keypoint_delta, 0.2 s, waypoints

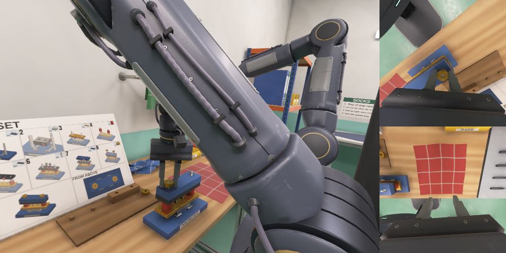R 172 165 806, 0 100 0, 53 1 85, 50. L -35 271 511, 0 100 0, -98 0 -21, 27. Base. Camera 406, 2 20 98, 100 -9 0

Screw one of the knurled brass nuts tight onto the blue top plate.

R499501500502500500501499501 L500499500485500497514500504 B500500500
